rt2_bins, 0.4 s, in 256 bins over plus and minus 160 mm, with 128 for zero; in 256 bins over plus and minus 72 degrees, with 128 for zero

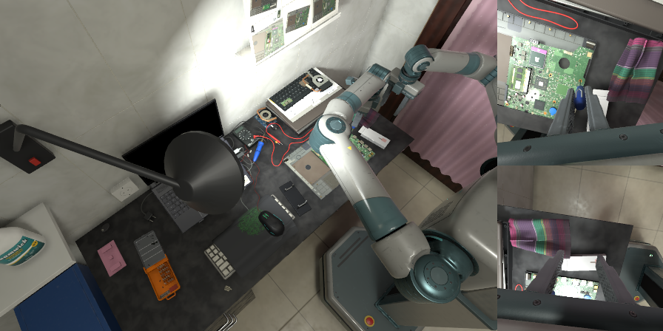R 496 -347 148, 0 0 -100, -100 1 0, 60. L 554 -214 115, 0 0 -100, 39 -92 0, 19. Base. Camera 252 577 1131, 39 -27 -88, -65 -76 -5

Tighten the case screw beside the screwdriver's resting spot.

0 128 128 128 128 128 128 135 128 127 128 128 128 41 255 128 128 128
